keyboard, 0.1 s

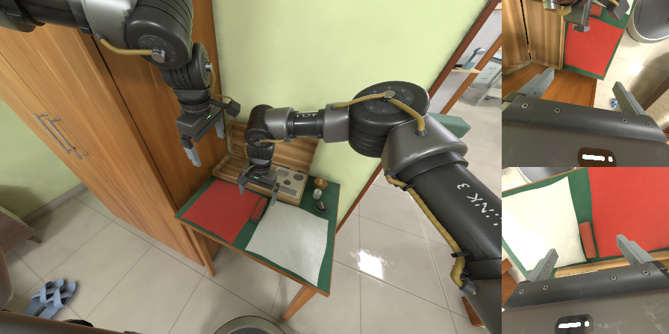R 24 479 384, -4 100 -8, -91 0 42, 110. L -117 269 390, 1 98 19, -43 17 -89, 110. Base. Camera 616, 0 66 75, 100 0 0

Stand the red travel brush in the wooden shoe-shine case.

R> d3 f14 w6 i1 l1 x40
